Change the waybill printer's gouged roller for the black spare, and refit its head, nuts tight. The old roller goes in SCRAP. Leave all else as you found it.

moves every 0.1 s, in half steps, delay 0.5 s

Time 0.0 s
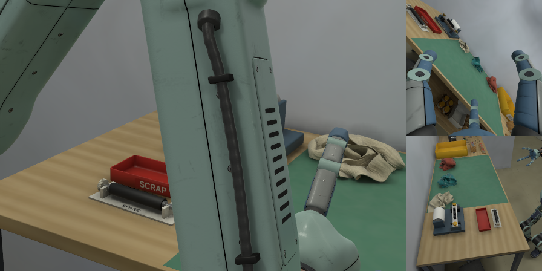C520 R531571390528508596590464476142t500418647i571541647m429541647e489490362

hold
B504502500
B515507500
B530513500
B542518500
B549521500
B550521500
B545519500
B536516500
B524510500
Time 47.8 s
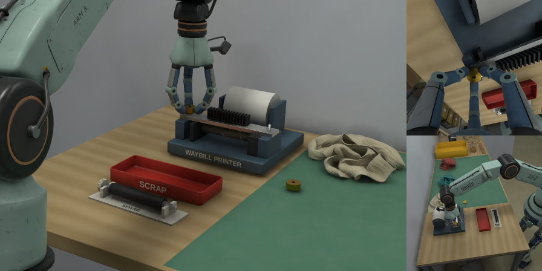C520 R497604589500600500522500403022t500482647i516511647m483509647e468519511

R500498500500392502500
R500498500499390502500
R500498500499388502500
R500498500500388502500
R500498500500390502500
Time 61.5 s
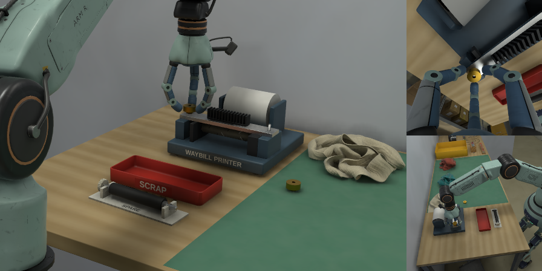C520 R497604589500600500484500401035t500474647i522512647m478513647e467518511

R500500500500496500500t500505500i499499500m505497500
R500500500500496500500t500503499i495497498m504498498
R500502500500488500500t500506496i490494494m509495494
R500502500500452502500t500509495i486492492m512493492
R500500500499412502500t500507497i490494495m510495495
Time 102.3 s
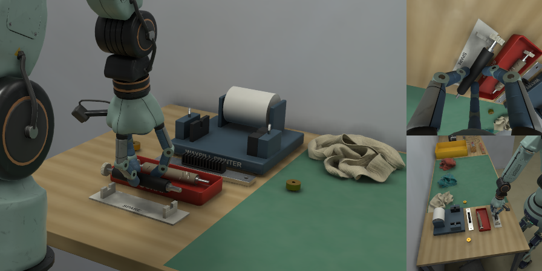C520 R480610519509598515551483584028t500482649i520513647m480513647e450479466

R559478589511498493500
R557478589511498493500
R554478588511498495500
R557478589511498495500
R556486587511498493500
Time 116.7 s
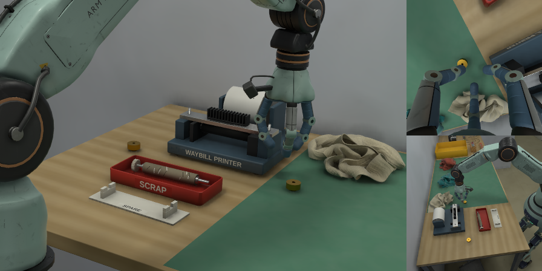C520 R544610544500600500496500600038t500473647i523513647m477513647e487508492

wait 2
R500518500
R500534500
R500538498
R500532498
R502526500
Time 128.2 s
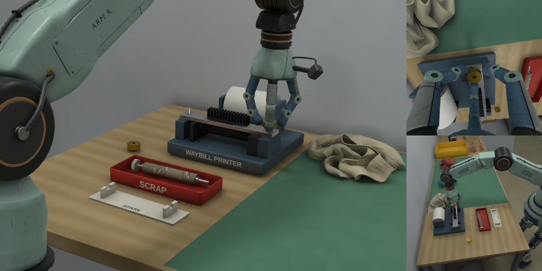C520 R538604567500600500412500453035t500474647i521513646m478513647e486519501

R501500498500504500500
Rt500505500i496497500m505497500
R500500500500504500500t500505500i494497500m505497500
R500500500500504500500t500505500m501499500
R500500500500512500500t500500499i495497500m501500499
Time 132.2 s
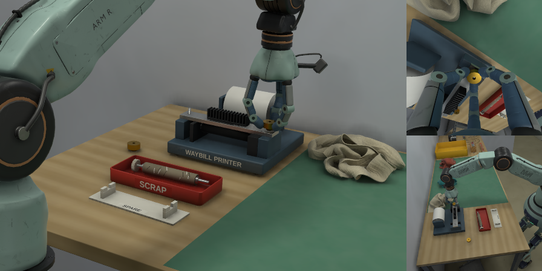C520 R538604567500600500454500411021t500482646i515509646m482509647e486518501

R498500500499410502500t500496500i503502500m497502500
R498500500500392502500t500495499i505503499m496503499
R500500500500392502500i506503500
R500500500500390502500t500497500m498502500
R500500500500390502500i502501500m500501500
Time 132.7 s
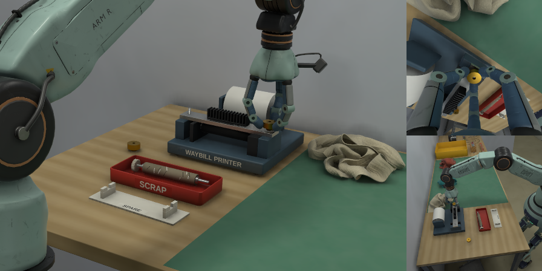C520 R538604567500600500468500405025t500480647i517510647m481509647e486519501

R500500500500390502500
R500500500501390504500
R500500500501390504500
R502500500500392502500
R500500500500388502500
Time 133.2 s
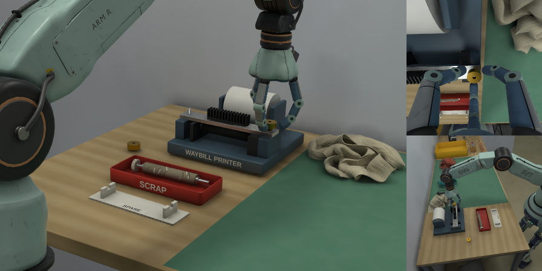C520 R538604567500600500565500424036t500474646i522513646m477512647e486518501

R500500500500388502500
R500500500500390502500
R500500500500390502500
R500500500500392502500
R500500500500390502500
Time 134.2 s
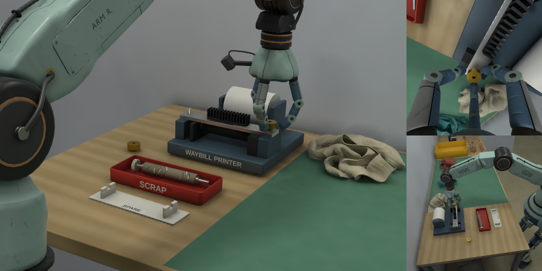C520 R538604567500600500534500594036t500474646i522513646m478513647e486518501

R500500500500390502500
R500500500500392502500
R500500500500390502500
R500500500500390502500
R500500500500390502500
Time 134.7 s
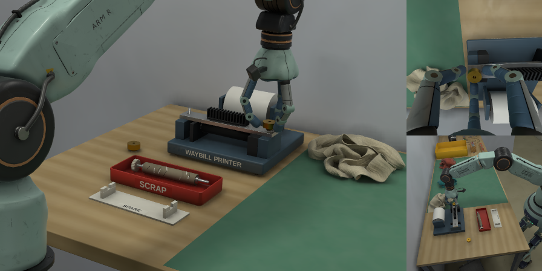C520 R538604567500600500435500576036t500474646i522513646m478513647e486519501

R500500500500390502500
R500500500500398502500
R500500500500434502500
hold
hold
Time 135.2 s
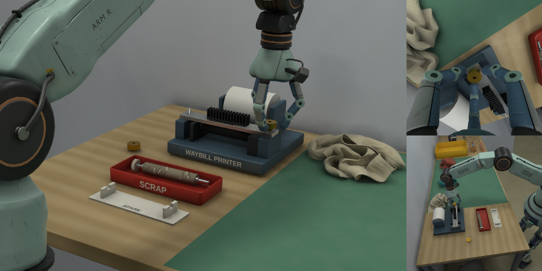C520 R538604567500600500402500482036t500474646i522513646m478513647e486519501

hold
R500500498t500505500i497498500m504498500
R500498498500502500500
R500498498500504500500t500505500m505498500
R500500500500504500500t500505500i497498500m505498500
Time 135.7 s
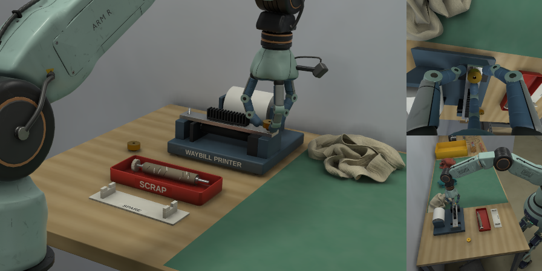C520 R538604567500600500422500438035t500474646i522513646m478512647e486519501

R500500500500504500500t500505500i497498501m505497500
R500500500500512498500t500499500i497498501m500500499
R500502500500550498500i496498500
R500502500500588498500t500502499i499499499m503497499
R502500500500606498500t500508497i495497497m508494497
R500500500500610498500t500512496i489495495m513491495
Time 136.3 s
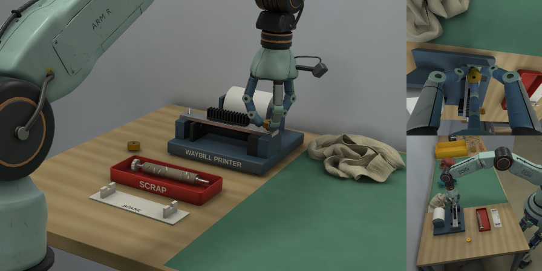C520 R538604567500600500420500440025t500480647i518511646m482511647e486518501

R500500500500610498500t500513495i485493493m515490492
R500500500500610498500i485494493
R500500500500610498500t500511495m514489492
R500500500500610498500
R500500500500610498500i485495493
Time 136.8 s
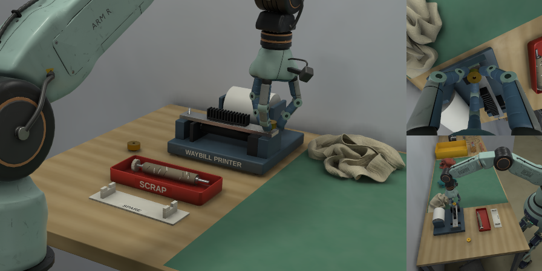C520 R538604566500600500401500513022t500482646i517508646m484511647e486518501

R500500500500610498500
R500500500500610498500
R500500500500610498500
R502500500500610498500
R502500500500610498500
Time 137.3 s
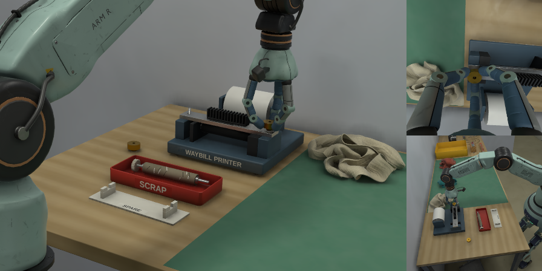C520 R538604566500600500451500587021t500482646i517508646m484511647e486518501

R502500500500610498500i484496492m514488492
R502500500500610498500
R502500500500608498500
R501500498500610498500
R501500498499612496500
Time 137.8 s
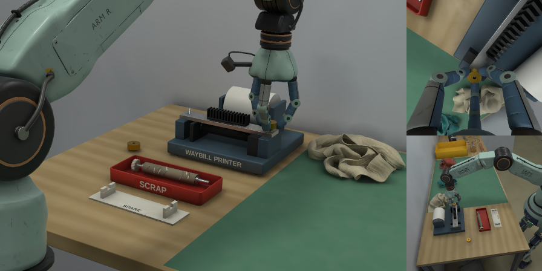C520 R537604566500600500550500587021t500482646i517508646m484511647e486518501

R501500498499610496500
R501500498500608498500i485497493m514489492
R501500498500608498500
R501500496500610498500
R501500496500612498500
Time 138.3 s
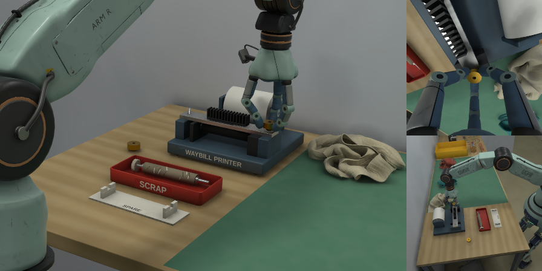C520 R537604567500600500600500500021t500482646i516508646m484510647e486518501

R499500496500612498500
R499500496500610498500
R500500498500610498500
R500500498498602499500
R500500498498562499500
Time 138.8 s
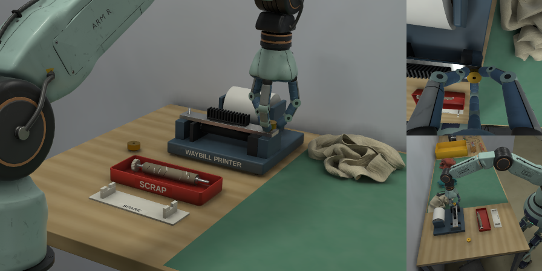C520 R538604567500600500551500414021t500482646i516509646m484510647e486518501

R498500499500522500500
hold
hold
Rt500506498i492498497m508495497
R498500500498490500500t500499500i500500501m501500500
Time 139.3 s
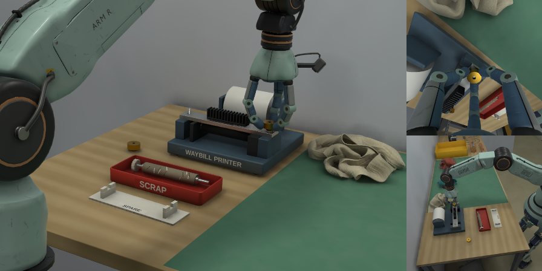C520 R538604567500600500458500409021t500482646i516509646m483510647e486519501

R498500500498450500500t500498500i502501500m498501500
R498500500500410502500t500496500i503502500m497502500
R500500500500394502500t500495499i505503499m495503499
R500500500500390502500t500495499i506503499
R500500500500388502500t500497500i503502500m498501499
R500500500500390502500
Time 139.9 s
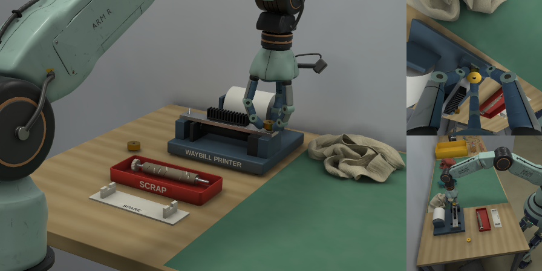C520 R538604567500600500456500410023t500481647i516509647m483510647e486519501

R500500500500390502500
R500500500500388502500
R500500500501388504500
R500500500501390504500
R502502500500390502500
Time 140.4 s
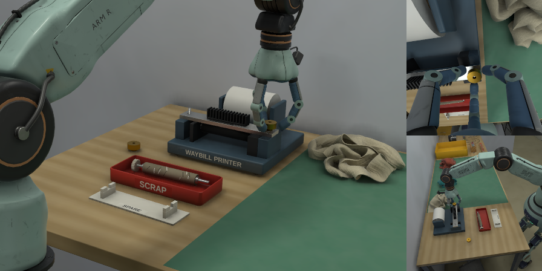C520 R538604567500600500557500418035t500474646i522513646m478513646e486518501

R500500500500388502500
R500500500500388502500
R500500500500390502500
R500500500500390502500
R500500500500390502500
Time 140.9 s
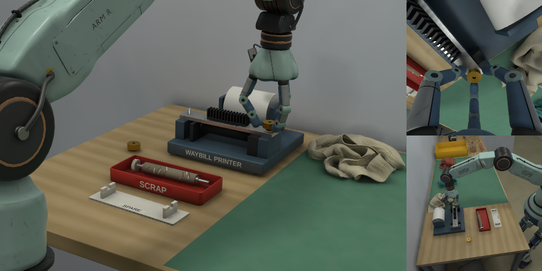C520 R538604567500600500600500497035t500474647i522513646m478512646e486519501

R500500500500390502500
R500500500500390502500
R500500500500392502500
R500500500500392500500
R500500500500390500500
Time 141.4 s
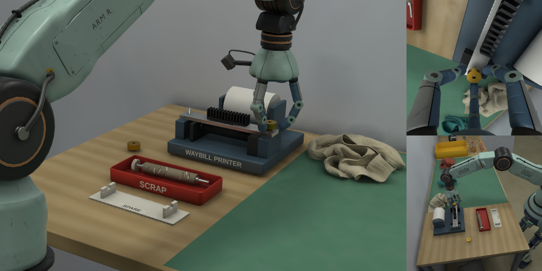C520 R538604567500600500543500590035t500474647i522513646m478512646e486519501

R500500500499390502500
R500500500499388502500
R500500500500388502500
R500500500500390502500
R500500498500392502500
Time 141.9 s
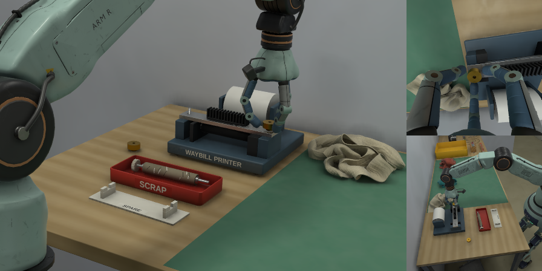C520 R538604567500600500444500583035t500474647i522513646m478512646e486518501

R500500500500390502500
R500500500500398502500
R500500500500436502500
R500500500500478502500
R500500500500496500500
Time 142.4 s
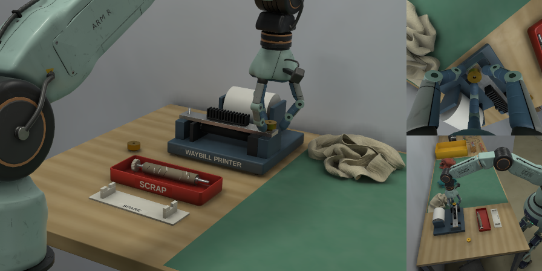C520 R538604567500600500400500493035t500474647i522513646m478512646e486519501

hold
Rt500505500i497498500m504498500
R500500500500502500500
Rt500505500i496498500
R500500498500504500500t500505500i496498500m504498500
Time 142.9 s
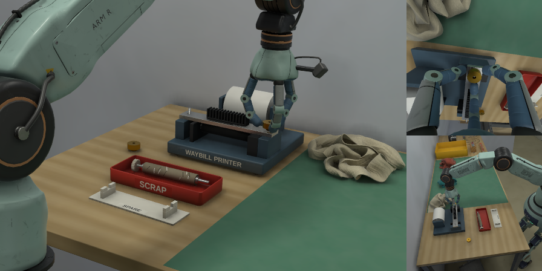C520 R538604567500600500422500438035t500474647i522513646m478512646e486519501

Rt500505500i496498500
R500500500500504500500t500500499i496498500m499500500
R500500500500512500500t500502499i500499500m501500500
R500500500500550500500t500506497i495497497m506496497
R500500500500588498500t500510496i491495495m511494495
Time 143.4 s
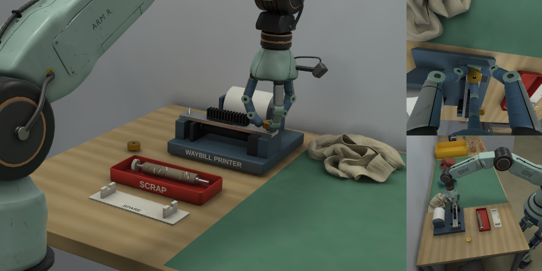C520 R538604567500600500421500438027t500479647i519511646m481511646e486519501

R500502498500606498500t500509497i491497496m509495496
R498500500500610498500t500509497i490496496m509494496
R498500500500610498500t500510496i489496495m510493495
R500500500500610498500t500511495i487495494m511492494
R500500500500610498500t500512495i486495493m512491493
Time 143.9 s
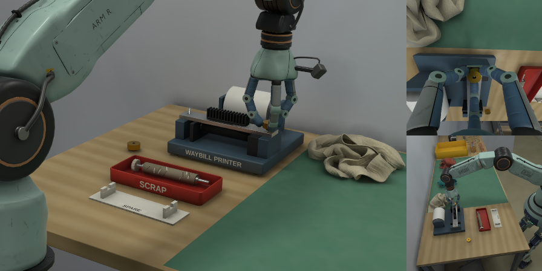C520 R538604567500600500407500462023t500481647i517509646m483510646e486519501

R500500500500610498500
R500500500500610498500t500511495i485495493
R500500502500610498500
R500500502500608498500
R500500502500610498500
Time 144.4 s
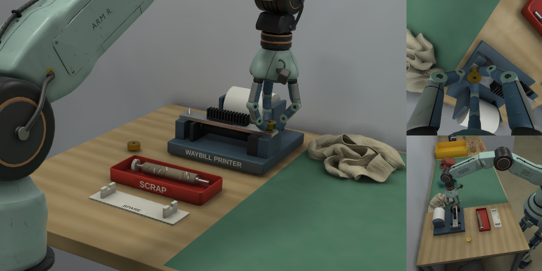C520 R538604566500600500414500552022t500482647i517508646m484510646e486518501

R500500502500610498500
R502500500500608498500
R502500500500608498500
R502500500500612498500
R502500500500610498500
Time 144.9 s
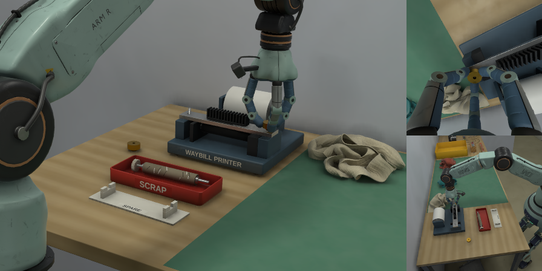C520 R537604566500600500511500599021t500482647i516508646m484510646e486518501

R502500500499610496500i485496493m512490494
R502500500499610496500
R501500498500608498500
R501500498500610498500
R501500498500610498500
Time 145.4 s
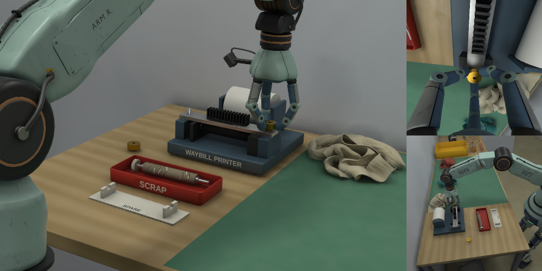C520 R537605567499600500591501541021t500482647i516508646m484510646e486519501

R501500498500610498500
R501500498500610498500
R501500498499610496500
R499500496499610496500
R499500496500610498500
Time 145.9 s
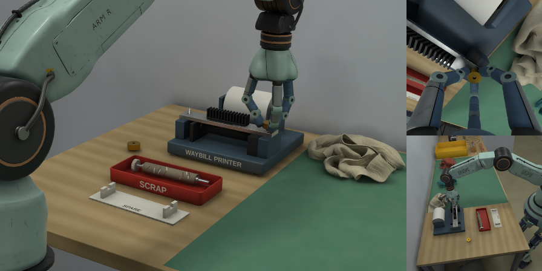C520 R537605567500600500582500442021t500482647i516509646m483510646e486519501

R500500498500602498500
R500500498498564500500
R500500498498522500500
Ri485497494m513491493
R498500499
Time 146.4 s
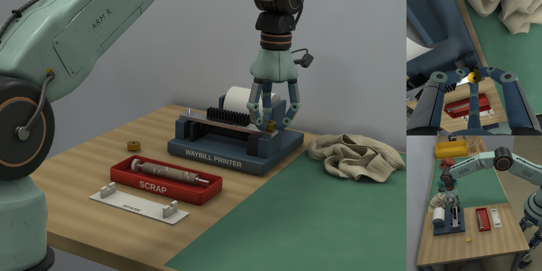C520 R538605567500600500491500400021t500482647i516509646m483509646e486518501

Rt500508497i489497496m510493495
R498500499500498500500t500503499i496499498m503498498
R498500499500490500500t500499500i501500500m499501500
R498502499500452502500t500497500i503501500m497502500
R498502500500414502500t500495500i504502500m496503500
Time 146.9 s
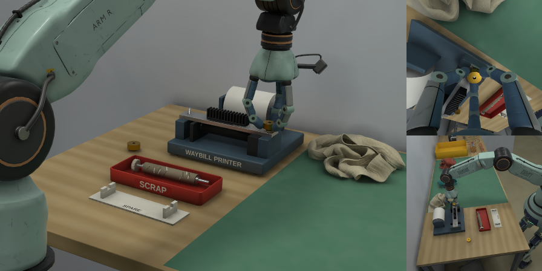C520 R538605567500600500454500411021t500482647i516509646m483509646e486519501

R500500500500396502500t500494499i505503500m496503500
R500500500500394502500t500496500
R502500500500396502500i502501500m499501500
R500500500500396502500
R500500500500394502500
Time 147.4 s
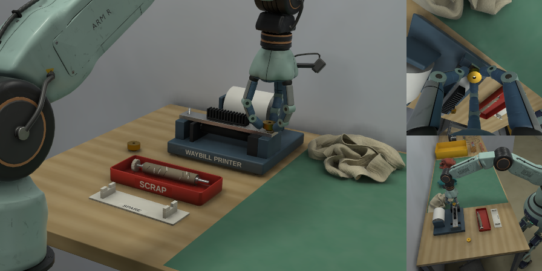C520 R538605567500600500468500405026t500479647i518510646m481510647e486519501

R500500500500394502500
R500500500500396502500
R500500500500394502500
R500500500500394502500
R500500500500394502500
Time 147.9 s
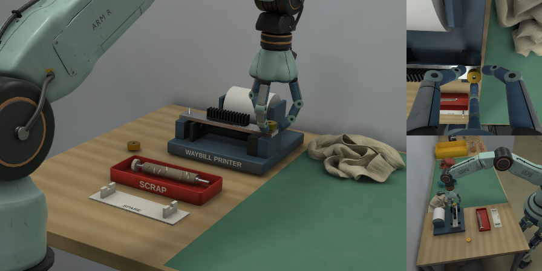C520 R538605567500600500561500421035t500474647i522513646m478513647e486519501

R500500500500394502500
R500500500499396502500
R500500500499394502500
R500500500500394502500
R500500500500392502500
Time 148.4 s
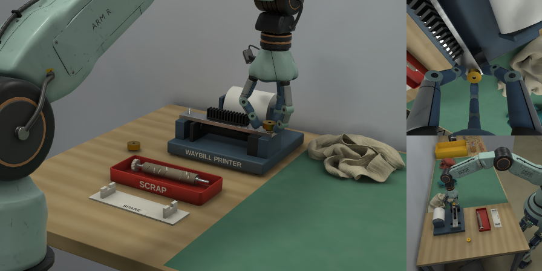C520 R538605567500600500598500520035t500474647i522513646m478513647e486518501

R500500500500392502500
R500500500500394502500
R500500500500396502500
R500500500500392502500
R500500500500394502500
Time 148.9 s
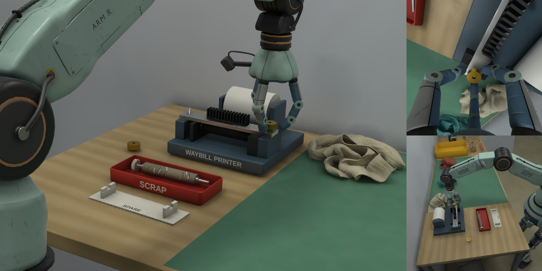C520 R538605567500600500546500589035t500474647i522513646m478513647e486519501

R500500500500394502500
R500500500500396502500
R500500500500396502500
R500500500500402502500
R500500500500438500500
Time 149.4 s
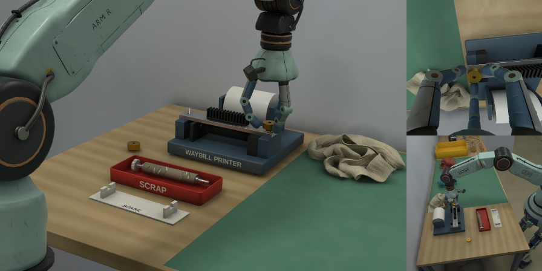C520 R538605567500600500449500586035t500474647i522512646m478513647e486519501

hold
hold
R500500500500500500500
hold
hold
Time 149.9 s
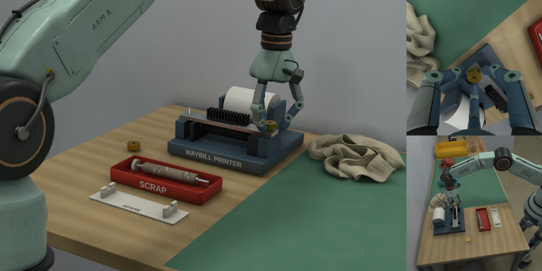C520 R538605567499600500400499507035t500474647i522512646m478513647e486519501

R500500498500502500500t500506500i496498501m504497500
hold
R500500500500504500500t500506500i496498500m504497500
R500500500t500506500i495497500m505498500
R500500500500504500500t500506500i495497500m505498500
R500500500500512500500t500503498i496498498m503498498
R500502500500550498500t500508495i490494494m510494494
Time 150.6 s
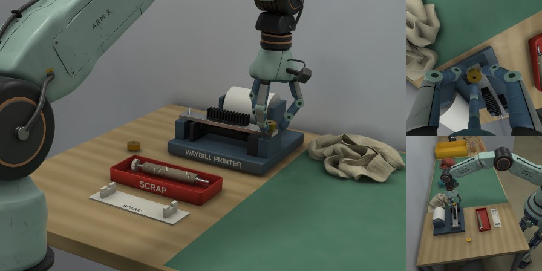C520 R538605567500600500400500497031t500477647i520512647m479512647e486518501

R500502500500588498500t500513493i483491490m516490491
R500500500500606498500t500515493i482490489m517489490
R500498500500610498500
R500498500500610498500i483490490m515489491
R500498500500612498500
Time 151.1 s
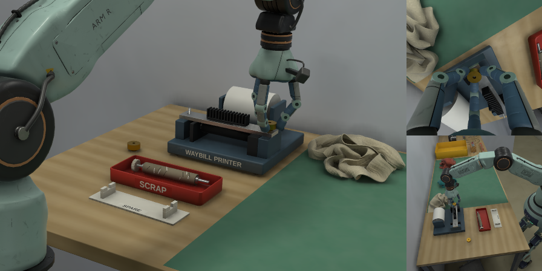C520 R538604567500600500400500507023t500481647i517510647m483511647e486518501

R500498500500608498500m515488491
R500498500500610498500
R500498500500610498500
R500498498500612498500
R500498498500608498500
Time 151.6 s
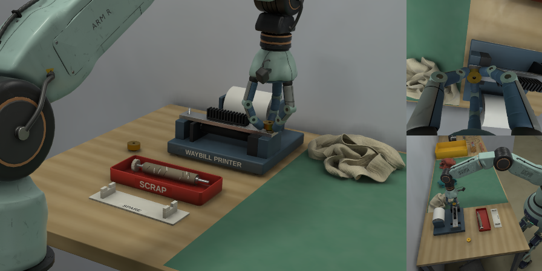C520 R538605567500600500444500583021t500482646i516509646m484510646e486519501

R500500500500608498500
R500500498500610498500
R500498498500610498500
R500498498500608498500
R500500498499610496500
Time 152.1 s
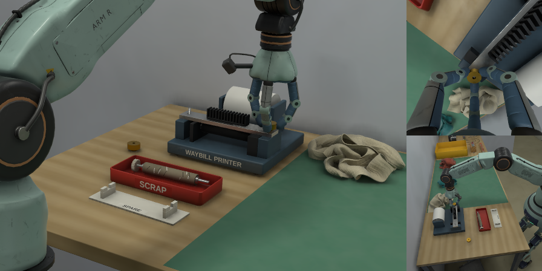C520 R537605567500600500553500585021t500482646i516509646m484510646e486519501

R500500500499610496500i482491491m514487491
R500498500500610498500
R500498498500610498500
R500500498500610498500
R500500500500612498500i481493490m513485491
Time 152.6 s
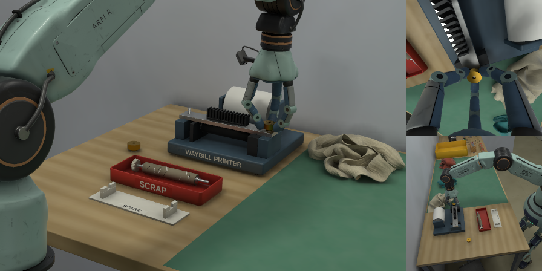C520 R538605567499600500600501509021t500482646i517509646m484510646e486519501

R500500500500604498500
R502500500500564498500i479496490m510483491
R504500499500524498500
Ri476500490m511487492
hold
